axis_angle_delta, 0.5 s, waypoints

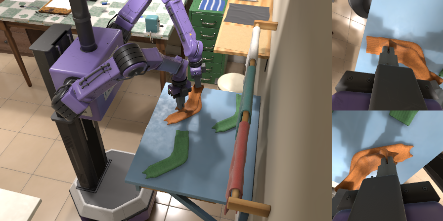R 407 78 862, 6 -6 -100, -68 -73 0, 3. L 456 246 862, 14 3 -99, 21 -98 0, 3. Base. Camera 648 -963 1865, -21 69 -70, 97 26 -3

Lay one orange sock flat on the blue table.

right position: -0.4 0.3 -1.5; rotation: 0.73 -0.66 0.17 0.1; gripper: 0.1
left position: -0.4 0.3 -1.5; rotation: -0.08 1.00 0.00 0.4; gripper: 0.1
base: 0.0 0.0 0.0
